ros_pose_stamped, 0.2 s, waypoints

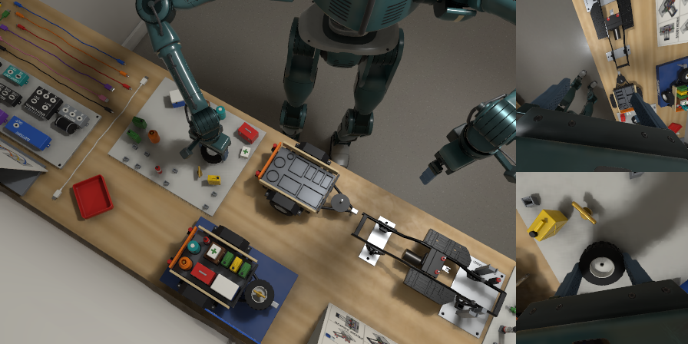R 398 -365 879, 0 0 -100, -40 -92 0, 70. L 516 187 1269, 0 0 -100, 57 -82 0, 110. Base. Camera 880 -163 2172, -32 -4 -95, -13 99 0
right_pose: {position: {x: 0.3984, y: -0.3647, z: 0.8793}, orientation: {x: -0.979, y: 0.203, z: 0.001, w: 0.002}}
right_gripper: {position: 0.0704}
left_pose: {position: {x: 0.5160, y: 0.1868, z: 1.2687}, orientation: {x: -0.955, y: -0.296, z: -0.003, w: 0.001}}
left_gripper: {position: 0.1100}
base: {forward: 0.0000, left: 0.0000, turn_left: 0.000}

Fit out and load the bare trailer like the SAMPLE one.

right_pose: {position: {x: 0.4003, y: -0.3614, z: 0.9197}, orientation: {x: -0.980, y: 0.199, z: 0.000, w: 0.002}}
right_gripper: {position: 0.0604}
left_pose: {position: {x: 0.5159, y: 0.1868, z: 1.2688}, orientation: {x: -0.955, y: -0.296, z: -0.003, w: 0.001}}
